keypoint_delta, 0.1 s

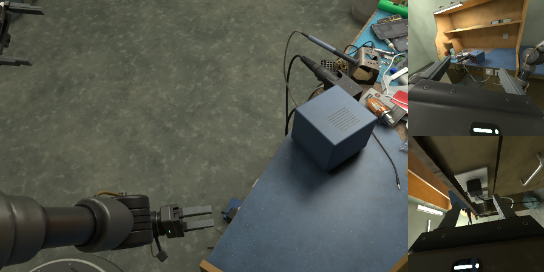R -72 980 438, 99 0 11, 0 100 0, 75. L -423 541 681, 99 7 -15, -16 38 -91, 110. Camera 1654, -7 81 58, 100 9 0

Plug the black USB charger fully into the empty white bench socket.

R474500509500500501501500501 L500500500
